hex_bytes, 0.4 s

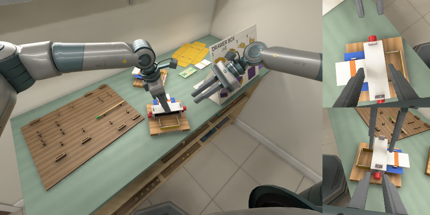R 150 450 445, -70 71 -12, -17 0 99, 28. L 20 479 429, 31 95 5, 18 -1 -98, 55. Base. Camera 580, 0 76 65, 100 0 0

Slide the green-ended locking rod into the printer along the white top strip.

8047FF802800800800C8944A76C61F8A180562691D800800800
